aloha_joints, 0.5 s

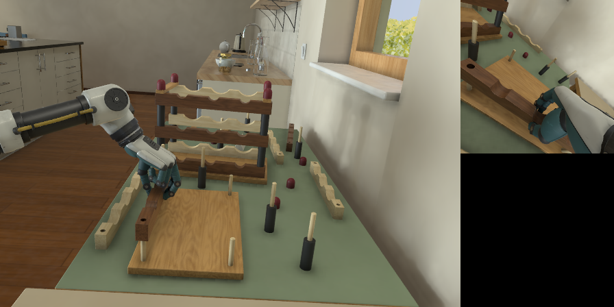R joints 26 62 77 -142 71 -146, 512 -572 90, 0 -2 -100, 72 -70 1, 19, tips 15 29 124, 23 63 125, 7 63 125, -10 38 58, -21 39 52. Torso joints 248. Base. Camera 60 -1215 455, 69 65 -32, 70 -71 7
[0.455, 1.082, 1.349, -2.485, 1.244, -2.553, 0.20, 0.015, 0.029, 0.124, 0.023, 0.063, 0.125, 0.007, 0.063, 0.125, -0.010, 0.038, 0.058, -0.021, 0.039, 0.052, 0.248, 0.000, 0.000, 0.000]

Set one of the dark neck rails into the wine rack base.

[0.423, 1.025, 1.299, -2.532, 1.174, -2.563, 0.05, 0.016, 0.046, 0.119, 0.023, 0.057, 0.123, 0.006, 0.055, 0.123, -0.010, 0.038, 0.058, -0.021, 0.039, 0.052, 0.248, 0.000, 0.000, 0.000]
